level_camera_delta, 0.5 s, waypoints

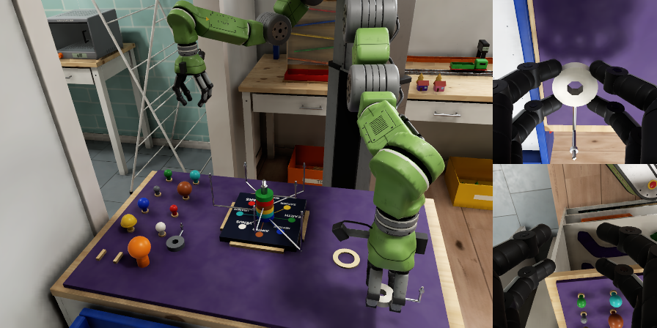R -193 455 1163, 0 100 0, 94 0 -35, 39, tips 19 -28 147, 18 27 147, -18 28 147, -18 -28 147. L 202 540 446, 0 100 -1, 27 1 96, 23, tips 19 20 146, 18 -19 146, -18 -20 146, -18 20 146. Base. Camera 1408, -3 52 85, 100 6 0

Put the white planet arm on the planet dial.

R500500501500500500499t500500500i500500500m500500500r500500500 L443433586501595500485t500496499i500508498m500507498r500491497 B500500500
